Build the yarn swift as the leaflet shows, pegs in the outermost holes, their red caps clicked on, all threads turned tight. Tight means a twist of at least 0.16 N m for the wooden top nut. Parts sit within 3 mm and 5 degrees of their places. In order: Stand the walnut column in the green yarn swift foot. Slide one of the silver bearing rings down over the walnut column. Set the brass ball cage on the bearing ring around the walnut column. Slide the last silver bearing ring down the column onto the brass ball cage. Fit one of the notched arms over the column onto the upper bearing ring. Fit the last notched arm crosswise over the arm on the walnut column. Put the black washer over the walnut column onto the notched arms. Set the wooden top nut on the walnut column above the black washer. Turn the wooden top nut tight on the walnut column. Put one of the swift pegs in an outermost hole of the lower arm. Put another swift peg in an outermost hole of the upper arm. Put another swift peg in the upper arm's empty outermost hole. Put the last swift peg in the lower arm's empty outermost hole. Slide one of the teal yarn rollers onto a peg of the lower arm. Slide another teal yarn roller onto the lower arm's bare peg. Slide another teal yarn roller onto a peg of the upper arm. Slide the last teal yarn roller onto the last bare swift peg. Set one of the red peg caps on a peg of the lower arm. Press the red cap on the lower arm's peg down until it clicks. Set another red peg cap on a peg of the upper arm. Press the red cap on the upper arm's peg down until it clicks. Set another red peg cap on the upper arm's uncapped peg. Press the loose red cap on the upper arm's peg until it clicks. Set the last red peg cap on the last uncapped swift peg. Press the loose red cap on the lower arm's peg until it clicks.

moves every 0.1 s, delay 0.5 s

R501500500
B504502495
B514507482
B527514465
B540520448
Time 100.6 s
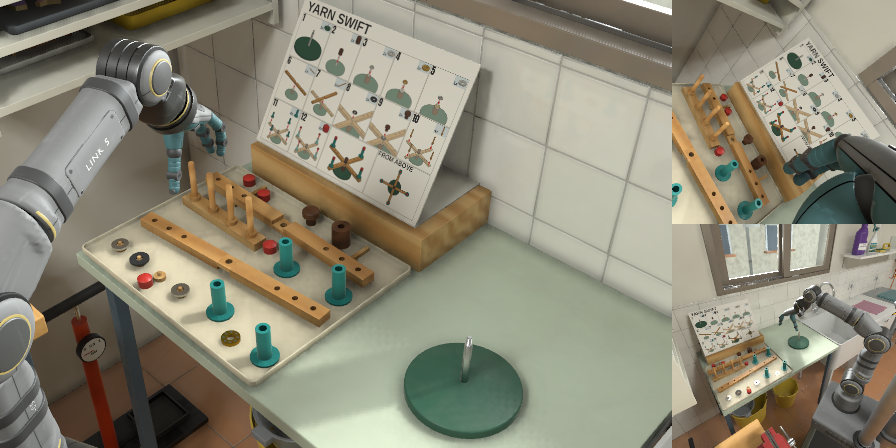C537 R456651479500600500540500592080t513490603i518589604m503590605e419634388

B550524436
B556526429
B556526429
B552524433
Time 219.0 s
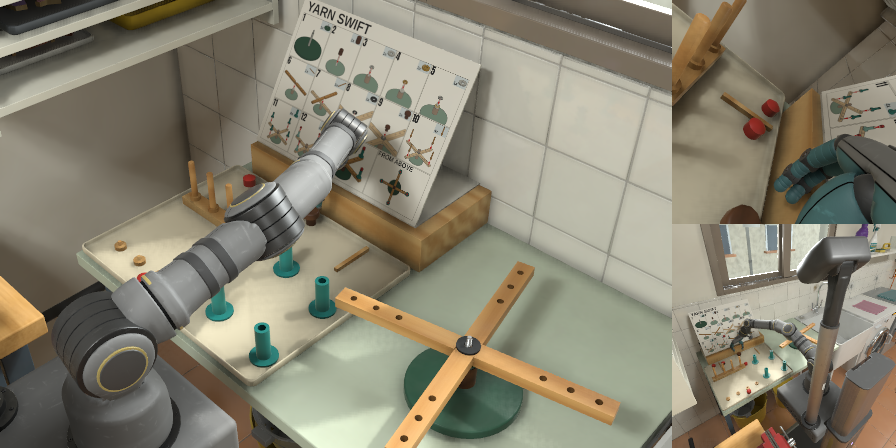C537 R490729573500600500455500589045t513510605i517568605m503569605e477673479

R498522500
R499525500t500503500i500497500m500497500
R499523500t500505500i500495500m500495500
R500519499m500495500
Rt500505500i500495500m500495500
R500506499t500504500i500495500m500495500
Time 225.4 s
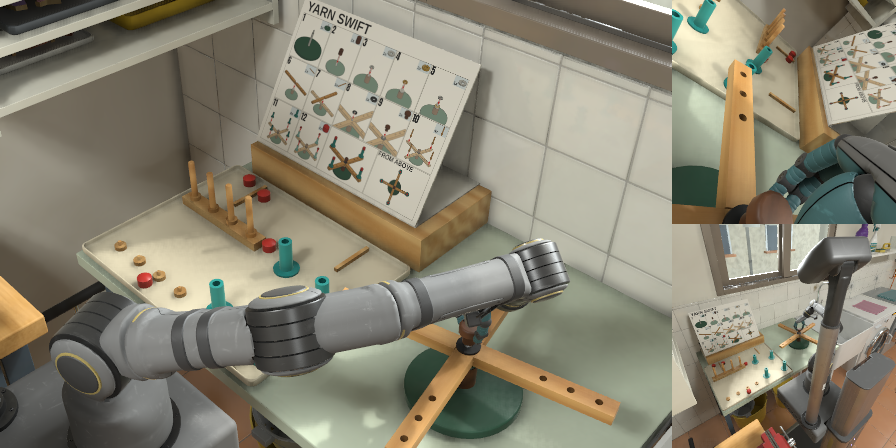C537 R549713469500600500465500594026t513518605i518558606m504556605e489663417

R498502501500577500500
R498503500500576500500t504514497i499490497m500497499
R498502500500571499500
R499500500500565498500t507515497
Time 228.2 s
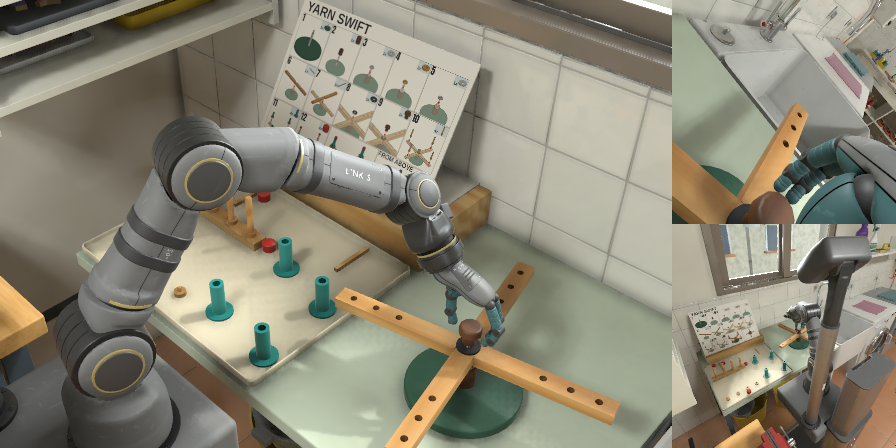C537 R549713469499600501589501455046t513510604i518568605m503569605e459630449

R503496500502439499500
R503494500503435499500
R503493500504432500500
R502494499504431500500
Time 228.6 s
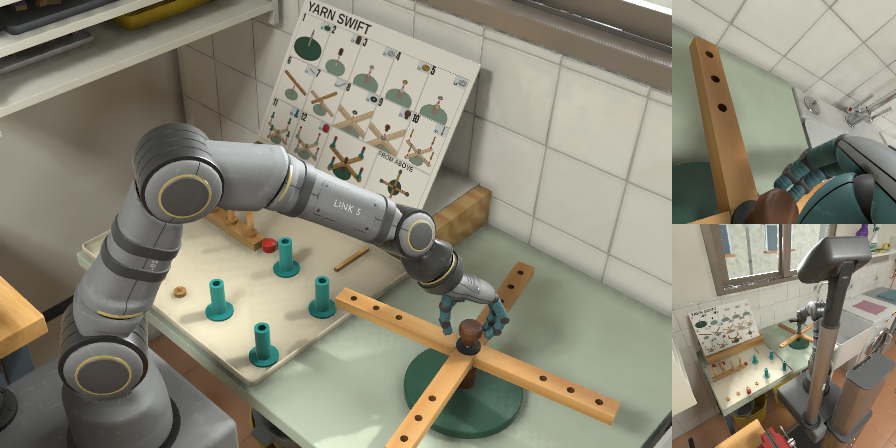C537 R548714469498600499598502521044t513511604i518567605m503568605e461629435

R502496498503431501500
R501499498502433500500
R501501499501441501500
R500502499501452501500t500503500i500497500m500497500
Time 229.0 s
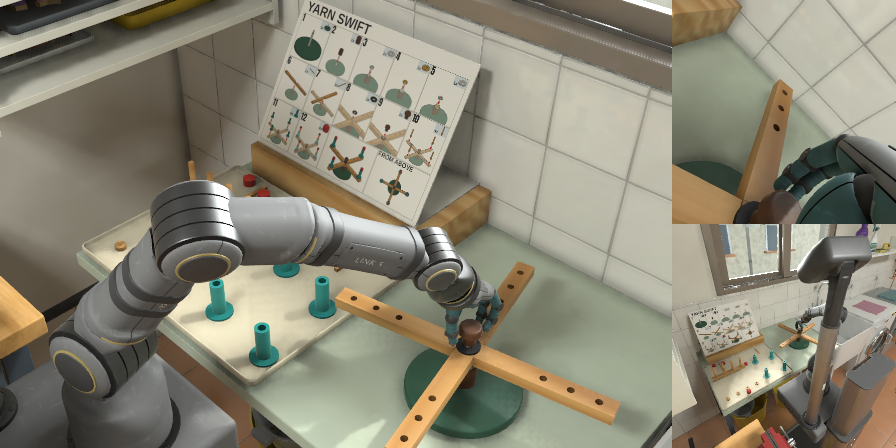C537 R549714469499600497566503575044t513511604i518567605m503568605e470639415

R499501500500468501500t500505500i500495500m500495500
R499500500500481500500
Rt500504500i500495500m500495500
Rt500503500i500495500m500496500
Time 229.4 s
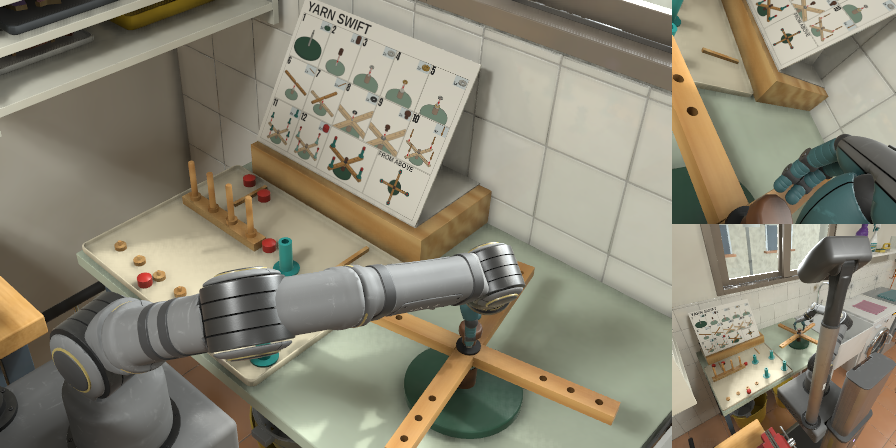C537 R549712469500600500499500600044t513511604i518567605m503568605e483656412

Rt500503500m500496500
Rt500503500i500496500m500496500
Rt500503500i500501500m500496500
R500500500t500499500i500501500m500496500
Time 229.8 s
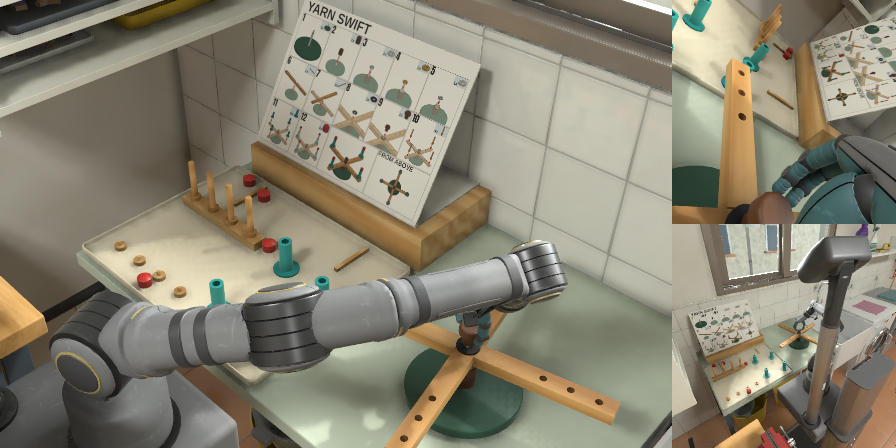C537 R549713469500600500464500593035t513515604i518563605m503563605e489663418

R500500500500502500500t500502500i500497500m501500500
R500500500500512500500t500507499i500494499m500499499
R500500500500525500500e485484479
R500500500500542500500t500508499m500498499
R500499500500555500500i499495499
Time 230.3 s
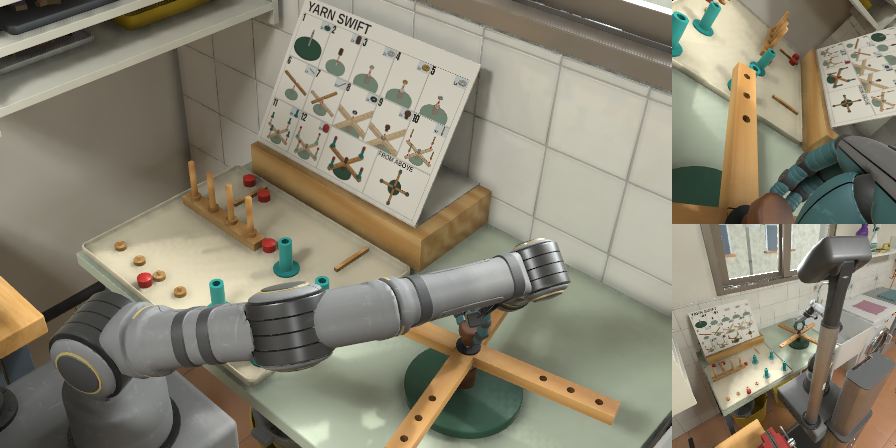C537 R549713469500600500463500593029t513517604i518560605m503558605e489663418

R500499500500564500500t502509499i499494499
R500500500500568500500t502509498
R499501500500569500500t502511498i500492499m500496500
R499502500500568500500t502512497i500492498m500495499
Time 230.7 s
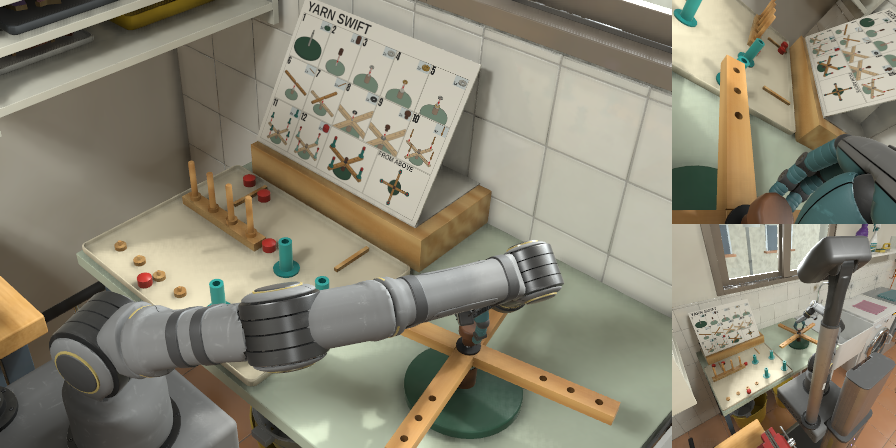C537 R549713469500600500482500598027t512518604i518559605m503558605e485659414

R499502500500565500500i499491498
R500501500501561499500t503512497
R500500500501558499500t504512498
R499500500500556499500t504511498i499490498
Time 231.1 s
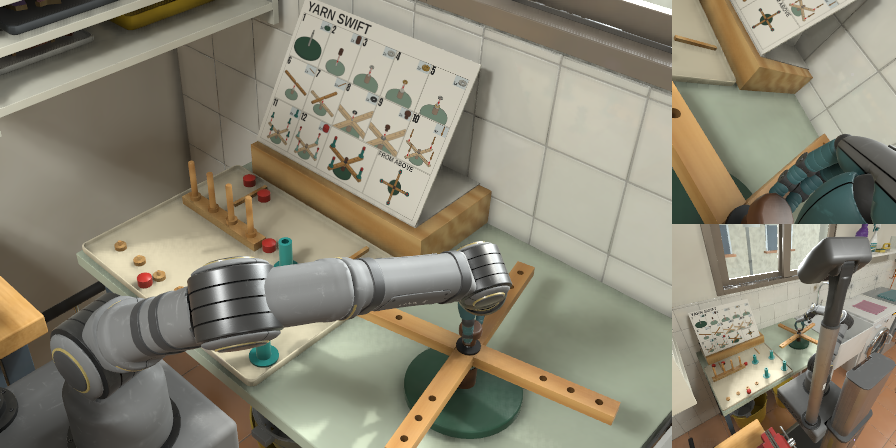C537 R549713469499600499548501588027t512519604i518559606m504558605e472643412

R499500500500556499500
R500499501499560499500
R500500501499564499500e504509541
R500500501498568499500
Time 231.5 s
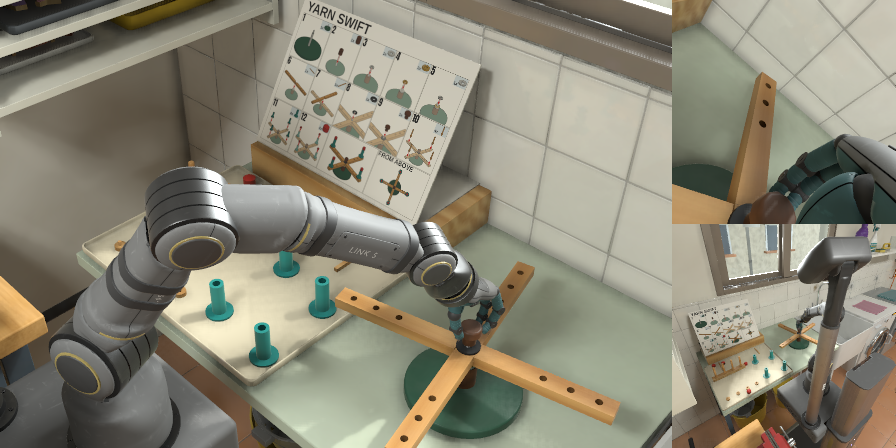C537 R549713468499600500592501539026t512520604i518559606m503558605e462630431

R500500500498570499500
R500500501498570499500
R500500501498568500500
R499500501498559500500t500512497
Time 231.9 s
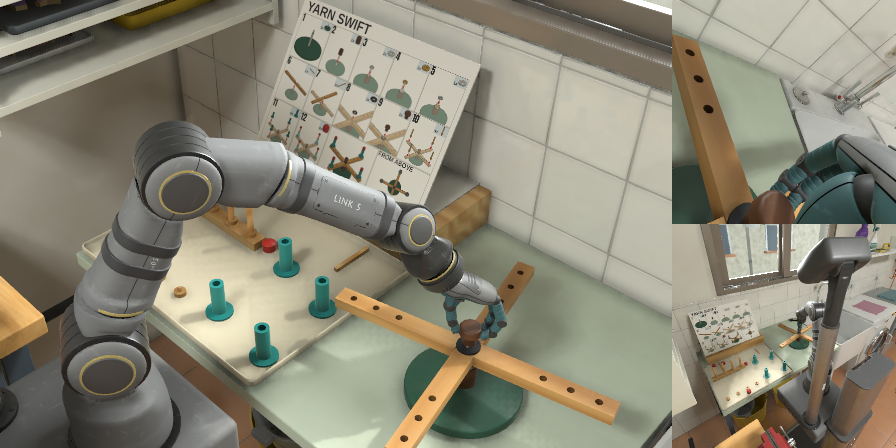C537 R549713468499600502598502478026t514520604i518560606m503559605e458629447

R499500501499548500500t500508498i500493498m500497499
R499500501499532500500t500503500i500498500m500499500
R499500501499516500500t501500500i500501500m500501500
R499500501499496500500t501499500i500502500m500502500
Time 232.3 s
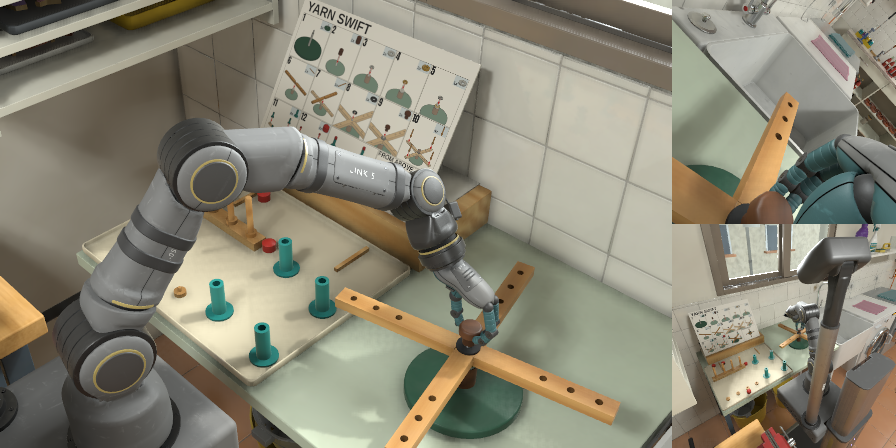C537 R549713468500600501558501418026t514519604i518559606m503557605e465637457

R500500501500478500500t501498500i500502500m500502500
R500500500500459500500t500497500i500502500m500503500
R500499500500445500500t500494500i499507500m500507500
R500499500500436500500t499494500i500507499m500507500
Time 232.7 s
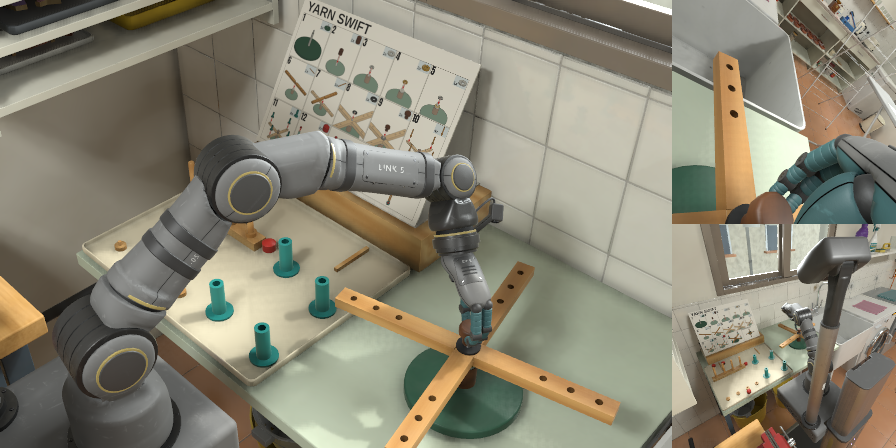C537 R549713468501600500519500402028t514518605i518560606m503558605e472645463

R499499500500432500500t499496500i500504499
R499500500500431500500
R499500500500432500500t499499500
R499500501500434500500
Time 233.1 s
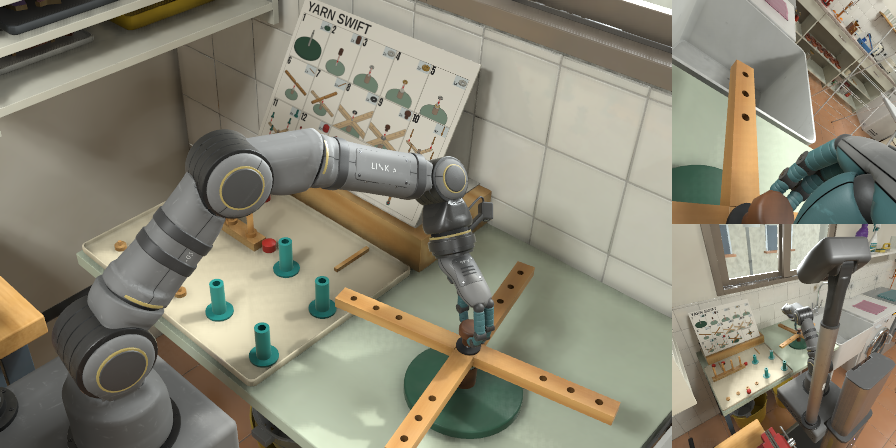C537 R549713468501600500549500413034t514516605i518563606m503562605e467639460

R500500500500438500500t499500500
R502499500501441499500e511501445
R503499499501443499500
R503498499502443499500
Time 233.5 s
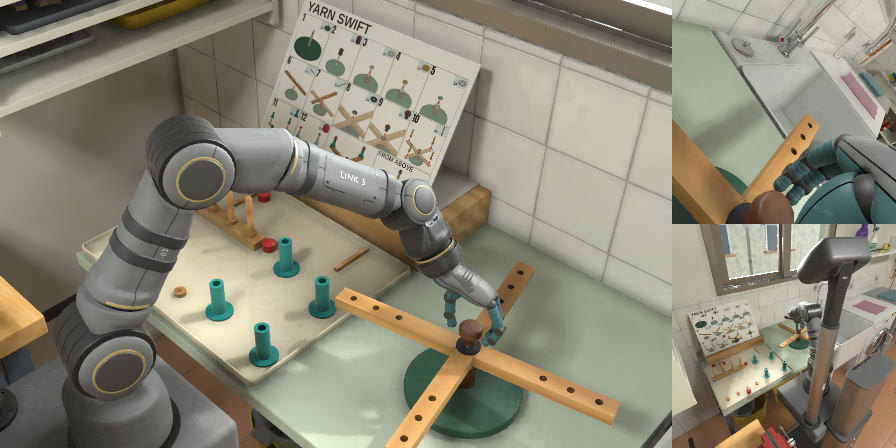C537 R549713468499600500594501467043t514512605i518567605m503567605e459630449

R503495500502440499500
R503493500503436500500
R503493500503433500500
R503495499503431500500
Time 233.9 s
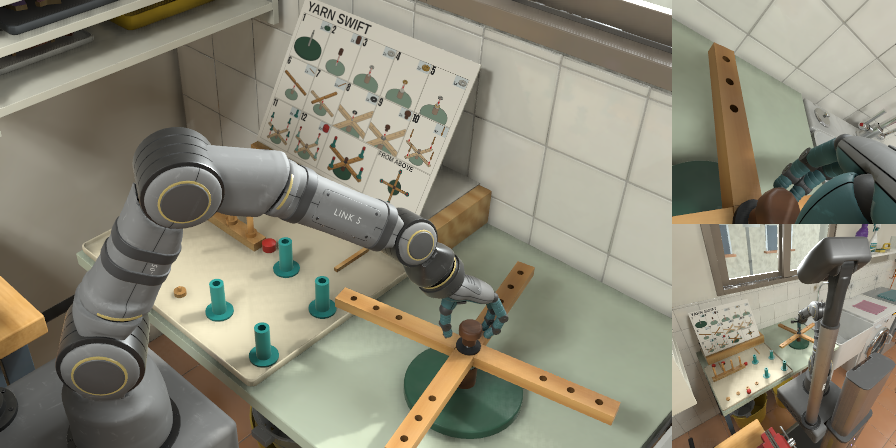C537 R548714469498600499595502530043t513511605i518567605m503567605e461629435

R502497499503431500500
R501499498502433500500
R500501499501442501500
R499501499501453501500t500504500i500496500m501496500
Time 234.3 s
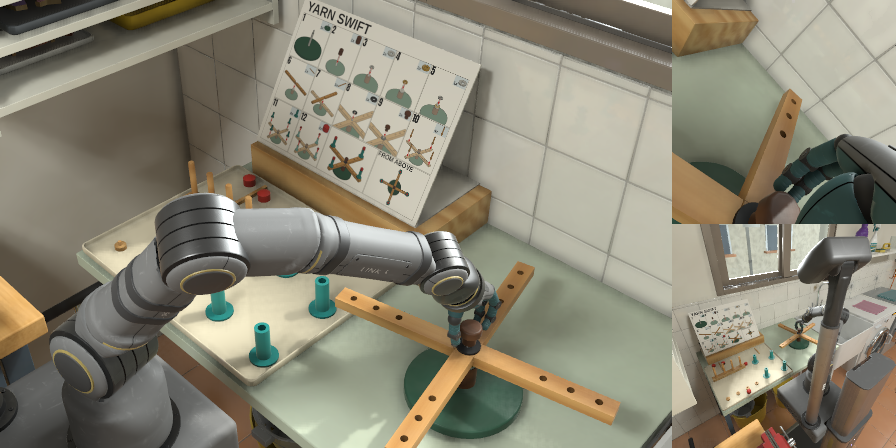C537 R549714469499600498557502582043t513512605i518567605m503567605e470639415

R499501500500469501500t500505500i500495500m501495500
R499500500500482500500t500505500m500495500
Rt500505500i500495500m500495500
R500500500t500504500i500495500m500495500
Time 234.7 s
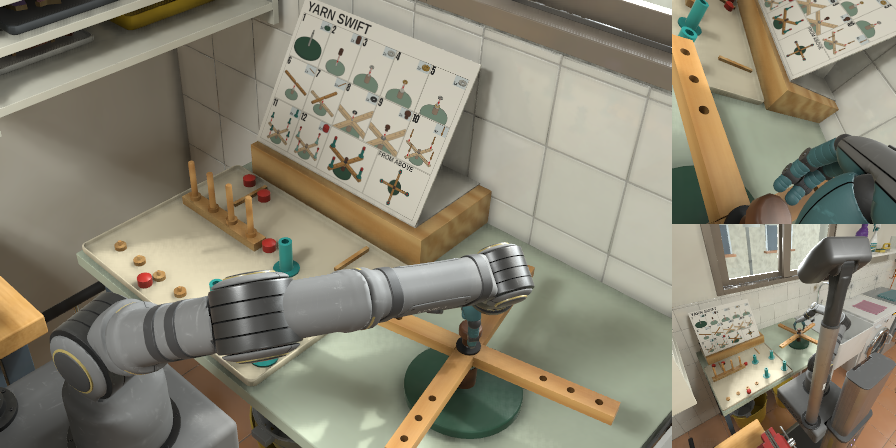C537 R549713469500600500490500599043t513512605i518567605m503567605e484656413

Rt500504500m500495500
Rt500502500i500496500m500495500
Ri500499500m500499500
Rt500507498i500496499m500499499
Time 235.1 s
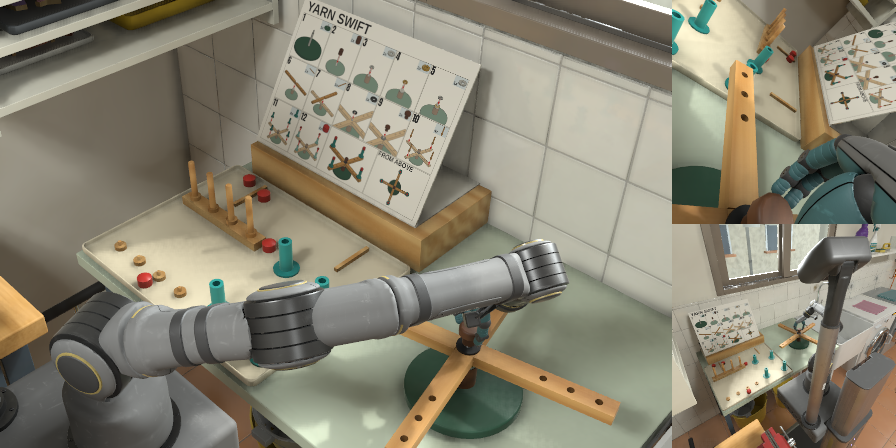C537 R549713468500600500463500593033t513516605i518562605m503562605e489662418

R500500500500503500500t501512497i500494498m500497498
R500500500500513500500t501513497i499493498
R500500501500527500500t501513497i499492498m500495498
R500499501500544500500m500496499e472468472
R500499501500556500500
R500499501500564500500
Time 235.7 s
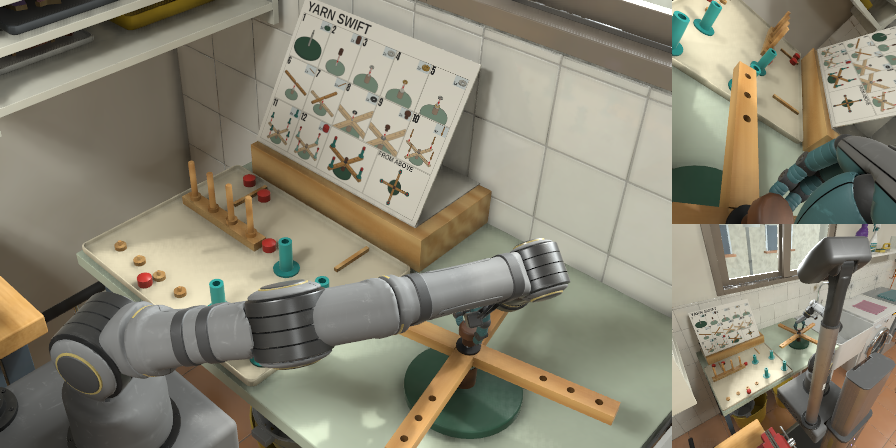C537 R549713468500600500463500593027t513519604i518559605m503559605e489662419

R500500500501568500500
R500501500500569500500
R500501500500568500500
R500501500500565500500
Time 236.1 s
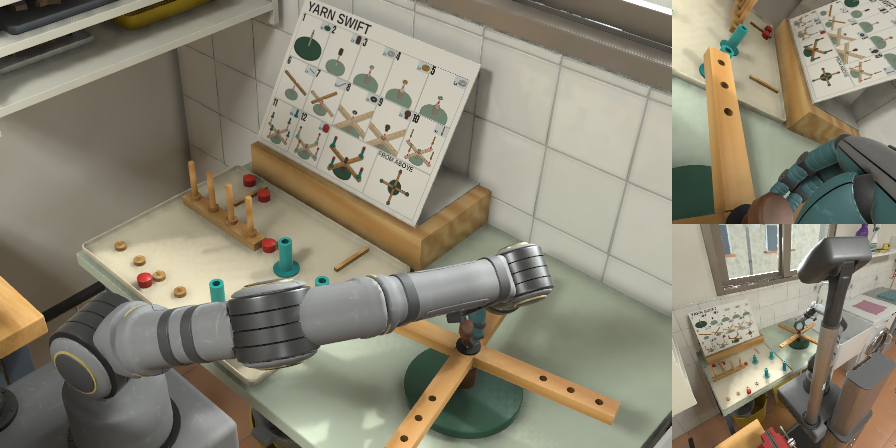C537 R549713469500600499498501600026t513519604i518558605m503558605e482654412

R500501500500561499500
R500500500501557499500
R500500500501555499500
R500499500500555499500
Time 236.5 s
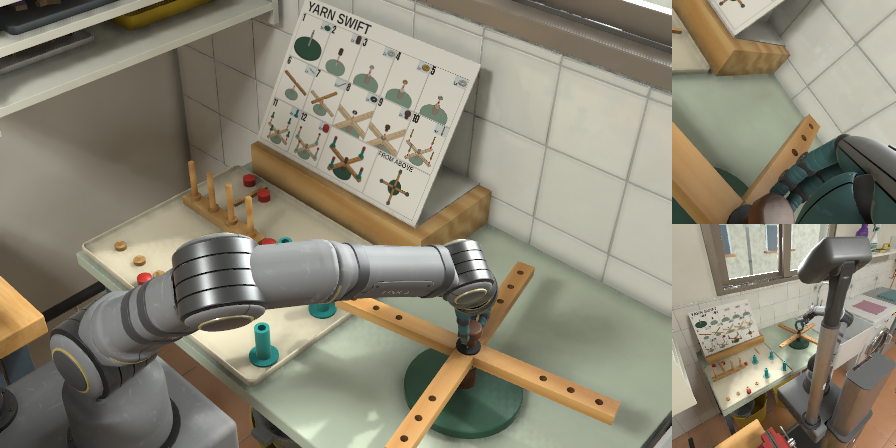C537 R549713469499600499565501576026t512519604i518558605m503558605e469638417

R500499500499559499500
R500499500498563499500e503509542
R501499500498567499500
R501499500498569499500
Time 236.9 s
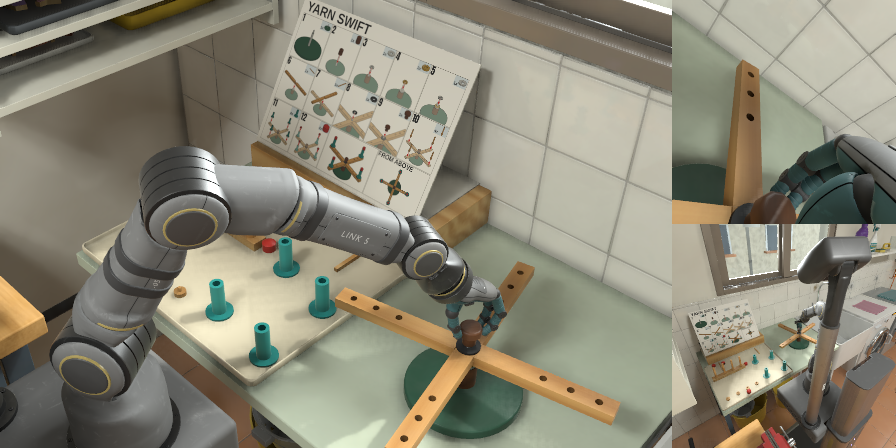C537 R549713469499600501597501524026t512520604i518559605m503559605e460629437

R500499500498570499500
R500500500498568499500
R499500500498560500500
R499500500499548500500t501508499i500494499m500496499
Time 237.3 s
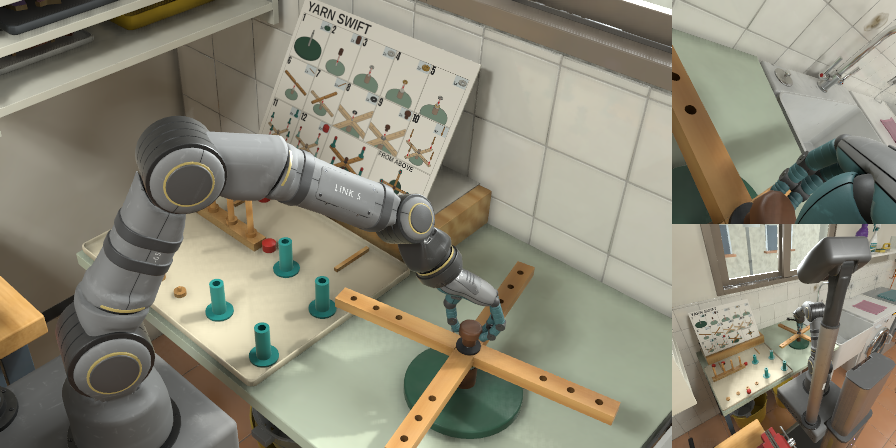C537 R549713469499600502592502462026t513521604i518560605m503559605e459630450

R499500501499532500500t500503500i500498500m500499500
R499500500500516500500t500499500i500501500m500501500
R499500500500496500500t500499500i500502500m500502500
R499500500500478500500t500498500i500502500m500502500
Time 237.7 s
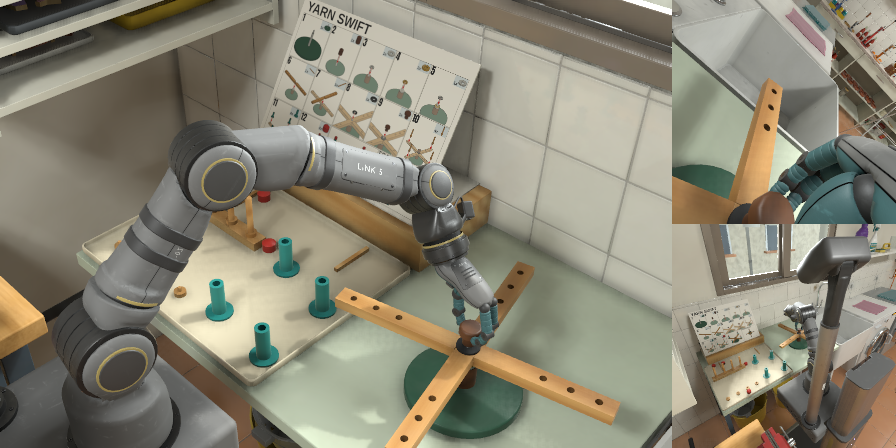C537 R549713468500600501544501410026t513520604i518559605m503558605e468640460

R500499500500459500500t500498500i500502500m500503500
R500499500500445500500t500494500i500506500m500507500
R500499500500436500500
R499500500500432500500i500504500
